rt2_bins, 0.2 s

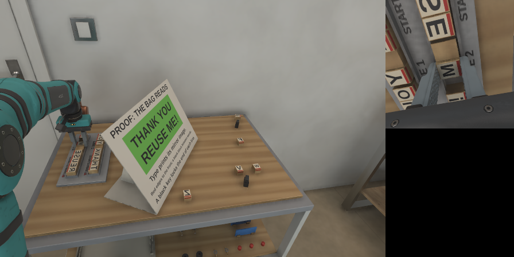R 809 128 47, 0 0 -100, -10 99 0, 29. Camera 47 -225 631, 82 -11 -56, -9 -99 5

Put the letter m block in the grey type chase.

0 128 128 128 128 128 128 209
